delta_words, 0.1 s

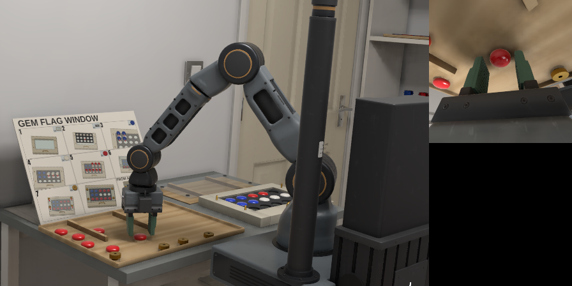R -152 531 1596, 0 100 0, 96 0 28, 43. Base. Camera 561, 1 18 98, 100 -7 0

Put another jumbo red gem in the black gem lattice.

R left 1 down 10 away 1 tipaway 0 B500500500
